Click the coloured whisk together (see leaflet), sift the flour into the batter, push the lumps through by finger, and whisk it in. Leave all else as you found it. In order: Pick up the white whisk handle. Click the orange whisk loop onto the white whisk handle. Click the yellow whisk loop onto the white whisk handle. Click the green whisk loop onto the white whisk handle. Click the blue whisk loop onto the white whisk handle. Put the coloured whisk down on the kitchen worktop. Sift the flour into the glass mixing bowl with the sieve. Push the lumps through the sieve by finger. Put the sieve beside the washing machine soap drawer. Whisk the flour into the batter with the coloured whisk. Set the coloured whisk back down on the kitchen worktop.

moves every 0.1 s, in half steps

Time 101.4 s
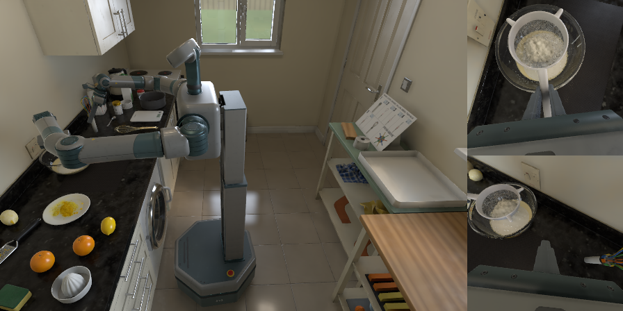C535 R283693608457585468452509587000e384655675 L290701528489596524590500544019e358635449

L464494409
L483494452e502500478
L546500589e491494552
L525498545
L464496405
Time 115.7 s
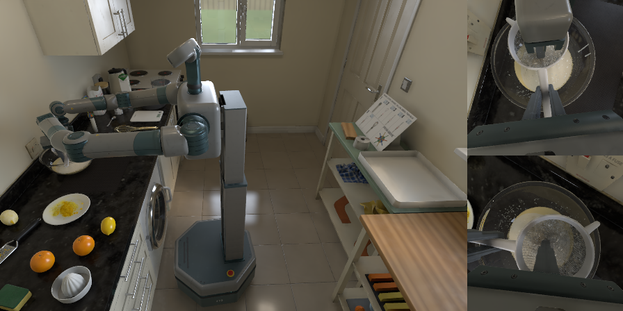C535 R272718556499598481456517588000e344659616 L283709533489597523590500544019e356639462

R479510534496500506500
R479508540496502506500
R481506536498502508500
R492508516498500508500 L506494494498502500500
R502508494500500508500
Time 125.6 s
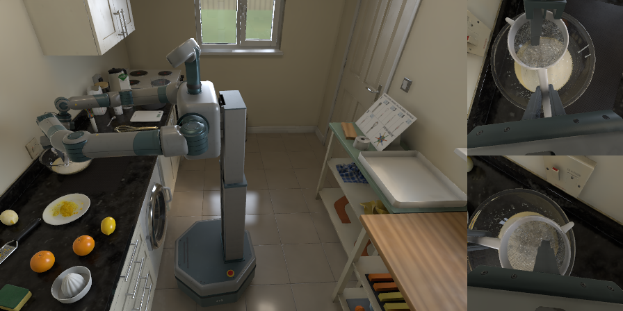C535 R265715565489596475453517587000e347659624 L283709534489597523590500544019e356638462

R501422534
R503418536
R503430530
R502448522
R502472510
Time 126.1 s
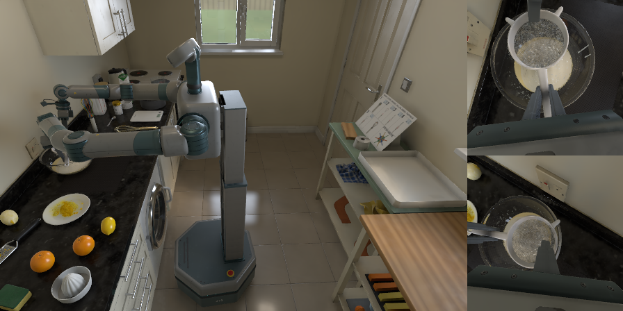C535 R264700572488596475454517587000e347651629 L283709534489597523590500544019e356638463

R502486504
hold
hold
R514492506500498502500
R528486515500494504500
R555482533498490508500
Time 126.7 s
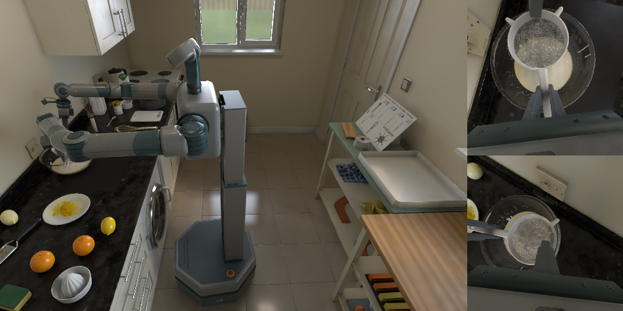C535 R265699573488596475453517587000e348650631 L283709534489597523590500544019e356639462

R579480548496486510500
R597482564494482514500 L504494500
R604484574492478518500 L504488500
R598488588488478522500 L504470498
R586488598485480526510 L504452496
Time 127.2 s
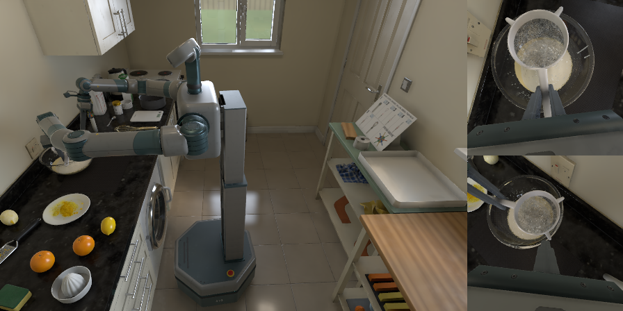C535 R285696588479593469440513579000e365654658 L283707534489597523590500544019e356637463

R566490607481482528508 L506430496
R548492613477484533515 L512420492
R525494619473488537500 L530422479
R505494624471492539521 L553436465
R487494626469494541500 L579452446
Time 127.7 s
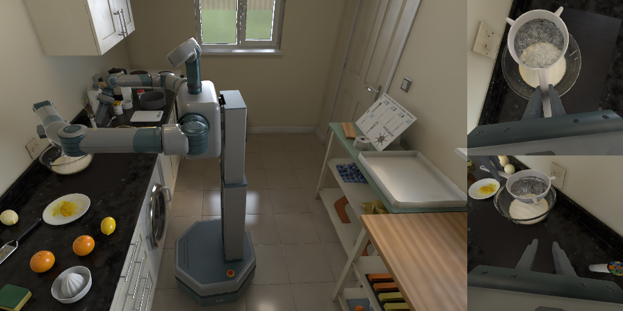C535 R293695614462578450429510569042e396652683 L287692532488597523590501544019e357629456

R475494627469496543504 L597466434504504498500
R465494629467498543500 L608480426506508500500
R457494629467500543500 L614490426510510500500
R449496629467502543500 L616498427512514500500
R447498625467504541500 L617502429514516500500
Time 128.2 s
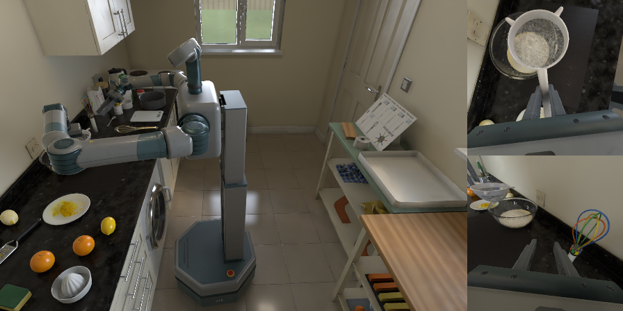C535 R285694642443547433425504566046e408654688 L310687517487595528592501539019e366627427

R448502611469502537500 L613506432514518500500
R456508593473502533500 L607508434514516502500
R463528559479502526500 L597522440514516502500
R469548529486502518500 L585542448514516502500
R474566499492500510500 L567572461514518502500e555562435
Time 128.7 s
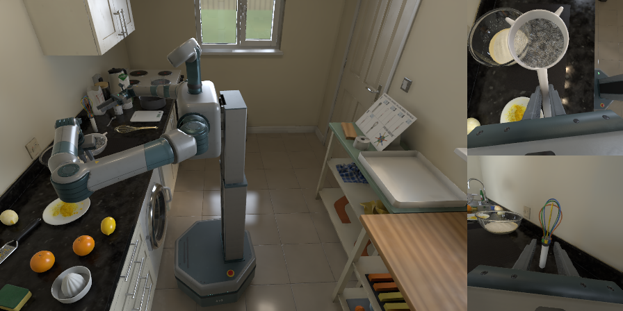C535 R275699662434520427426500567046e397671677 L332691504489592539596500528019e380634402

R478572480 L549600473514518502500e545572453
R483564474 L536616481514516502500e541580463
R488548480 L530622485512514504500e535582475
R496524488 L524612487510510504500
R500508492 L520602492506506502500
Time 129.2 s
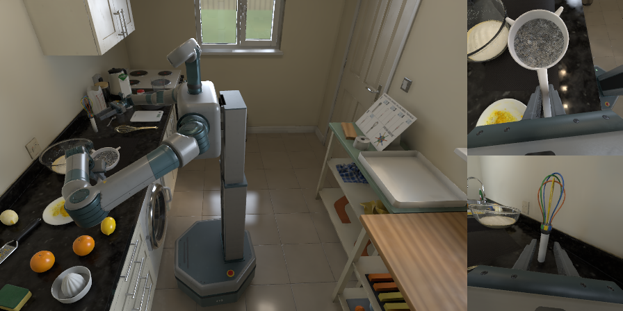C535 R271712659434517427426500567046e387678668 L340715499493587548599499516019e390651394

L512584494504504502500
L506566498
L502544498
L502524498
L502510498
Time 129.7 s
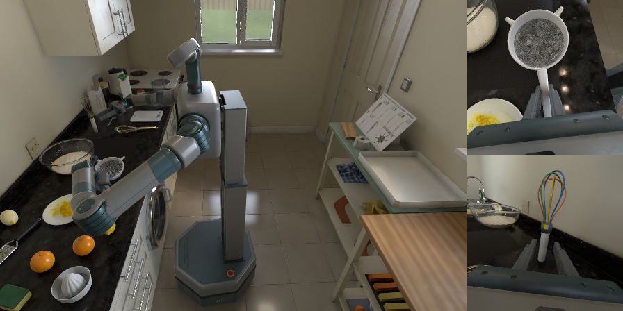C535 R271712659434517427426500567046e387678668 L341729499493586550599500514019e392659394

L504502498500500500514
hold
hold
L502498500
L502498500500500500505
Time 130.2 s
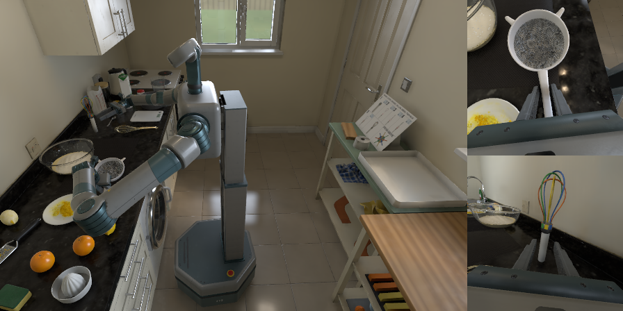C535 R271712659434517427426500567046e387678668 L341730499493587550599500514033e392660394

hold
L502498498
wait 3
R498500490 L504488492
R492502482 L504474484
R481508470 L505452472
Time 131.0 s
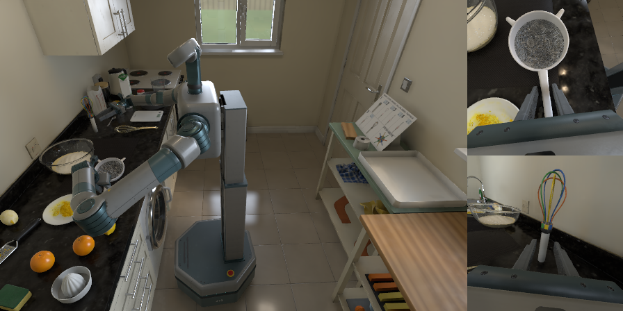C535 R270713658434517427426500567046e386678667 L342728498493587550599499514038e393659393

R473510461 L507434462
R469512457 L507420454e523454467
R469510459 L503414456502498502500e523450469
R477506466 L489414474504494506500e516454478
R485502476500500500495 L474418497506488510500
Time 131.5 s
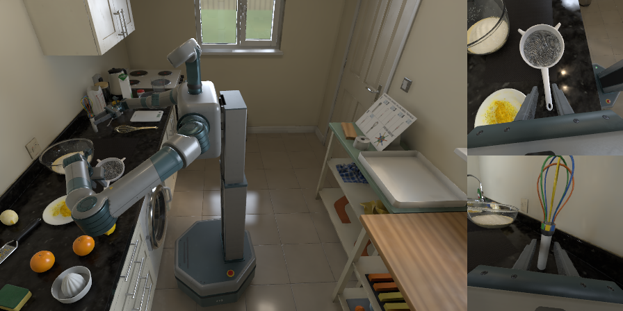C535 R263716650434517427425500567046e380680661 L342712489491586550599501516038e398649387

R494500486 L453422529508480516500
R498498492500500500474 L435424553510472520500
R500498496 L423426570511470524500
R502498496500500500490 L422426572513468526500
R504498498500500500490 L421428570513468526500
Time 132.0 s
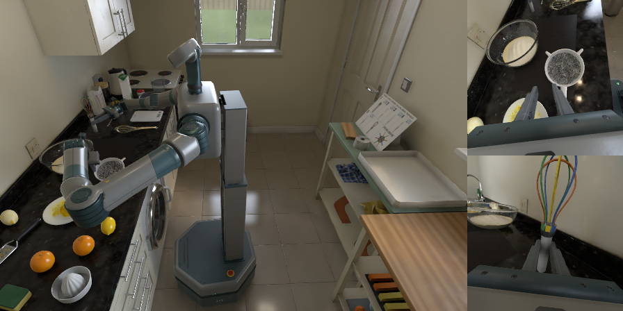C535 R262716648434517426425500567024e378680660 L327695500469580552593513535038e391644392

R504498496500500500490 L427432564513470524500
L443446551510476520500
L459460537508482514500
L478478518504490508500
hold
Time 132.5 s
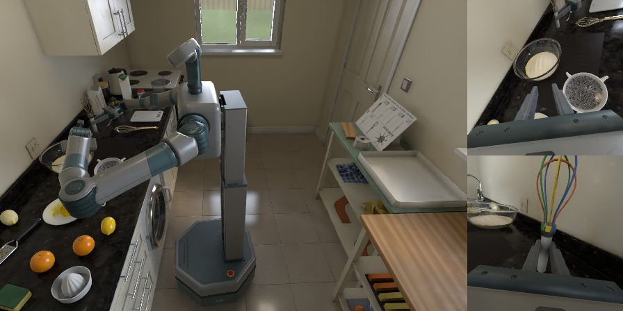C535 R261716648434517426425500567024e378680660 L315685511451571550583522551038e383645400

hold
hold
hold
R504486496
R504468496
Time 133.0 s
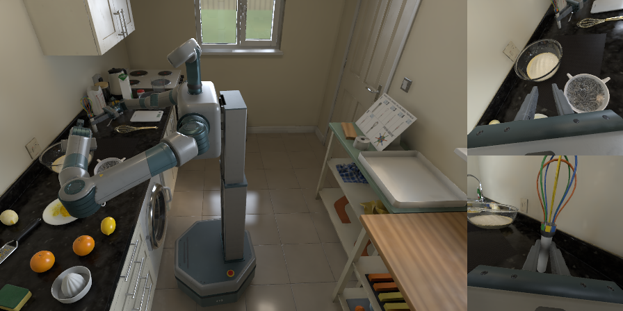C535 R261716648435517426425500566024e379680660 L314684511450571550583522551038e383645400

R504440498
R506416498498502498500
R512408488492502490500
R518412478482504478500
R525424463469506461500
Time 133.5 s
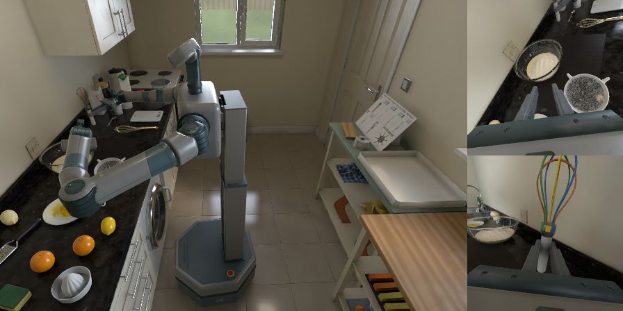C535 R263699646435519427427511568024e387675670 L315684511450571550583522551038e383645400

R531436451457506447500e535456541
R537444439451508437500e531452539
R536448427447508433500
R536452413448510429500
R532454399448510429500
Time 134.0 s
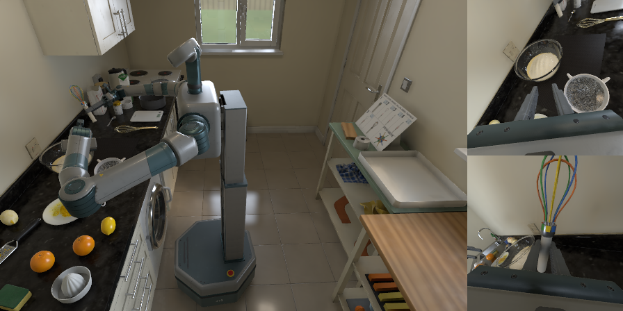C535 R270688631440522423453567557024e395665679 L315684511450571550583522551038e383645400

R530456389450512427500
R525458379450512427500
R521458372450514427500
R515458366452514427500
R511458360454516425500
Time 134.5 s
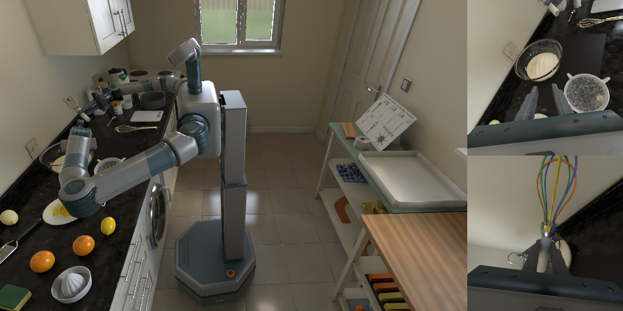C535 R274679604445526420506596527024e394657681 L315684511450571550583522551038e383645400

R505456356454516425500
R501452354456516425500
R495444356458516427500
R491438358458518427500
R487434360460518427500e417430444
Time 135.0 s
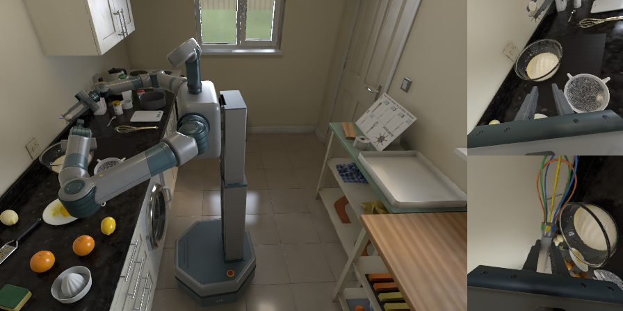C535 R273669572451530418560580493024e380647674 L314684511450571550583522551038e383645400

R483440362462520425500
R481448366462520425500
R477466372464520423500
R475480381464520423500
R476500392468520431500
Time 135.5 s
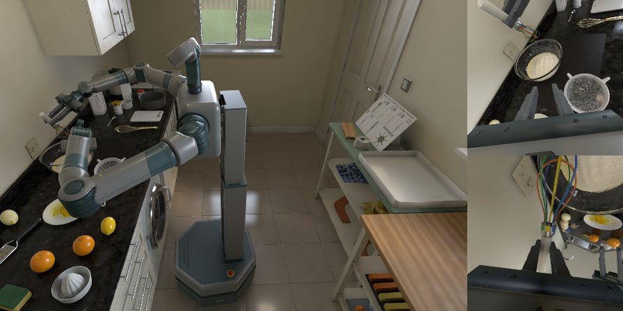C535 R268661546457533416589533468024e363632658 L315684511450571550583522551038e383644400

R480522408475518441500
R487556436483512458500
R493586462489508476500
R500604484494504490500
R502606494
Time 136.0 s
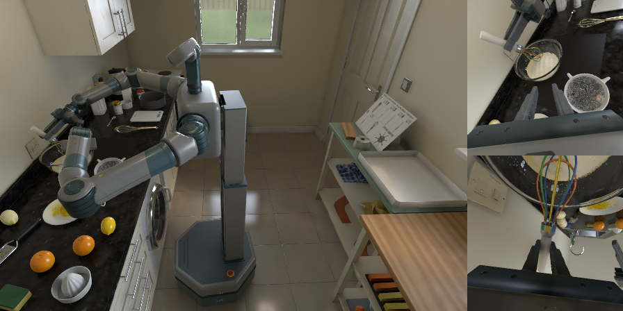C535 R265677532460535415591500458024e354636646 L315684511450571550583522551038e383644400

R504594498
R504578498500500500500
R502554500
R504536500
R502516500
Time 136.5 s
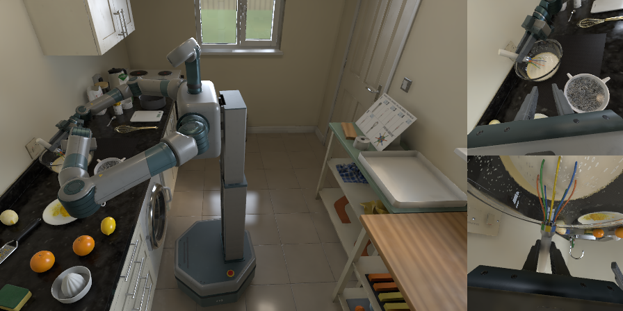C535 R265691532460534415591500458024e355649645 L314684511450571550583522551038e383644400

R502506500
hold
R504498500
hold
hold
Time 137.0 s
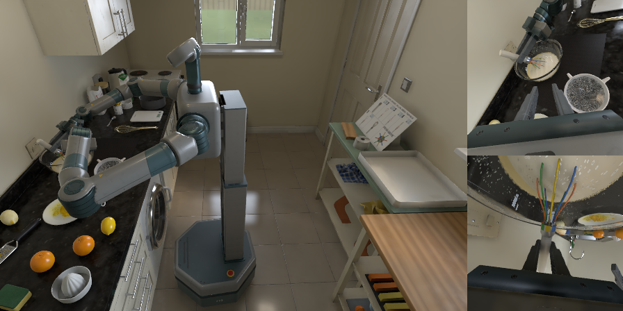C535 R265692532460534415591500458024e355650645 L314684511450571550583522551038e383644400

hold
hold
hold
hold
hold
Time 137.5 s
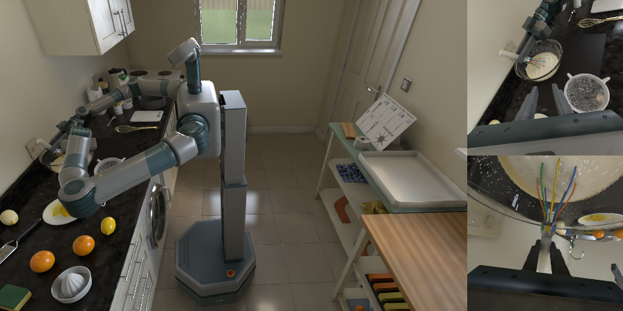C535 R265692532460534415591500458024e355650645 L314684511450571550583522551038e383644400

hold
R483496524
R461496541
R434496509
R431498453
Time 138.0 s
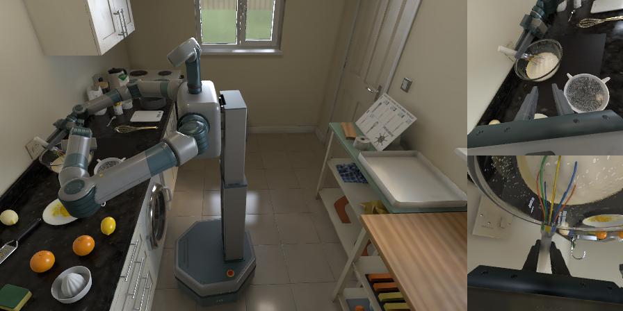C535 R257692536461534415591500458024e354652643 L315684511450571550583522551038e383644400

R480498402
R548498389
R613494430
R642492493
R620494571
